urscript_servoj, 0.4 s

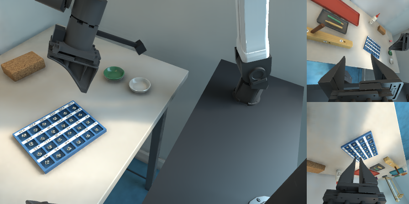R joints 27 21 99 39 73 -10, 398 -79 98, 17 41 -89, -66 72 21, 11. L joints 53 -77 167 41 114 -114, 254 221 151, 74 -30 -60, 15 -80 58, 75. Camera 95 251 488, 27 -66 -70, -89 -45 8
servoj([0.4746, 0.3636, 1.7263, 0.6857, 1.2764, -0.1706]) # right
rq_move(217) # right
servoj([0.9170, -1.3383, 2.9172, 0.7141, 1.9862, -1.9847]) # left
rq_move(0) # left

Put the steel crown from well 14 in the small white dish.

servoj([0.5947, 0.4848, 1.6186, 0.6678, 1.3816, -0.5127]) # right
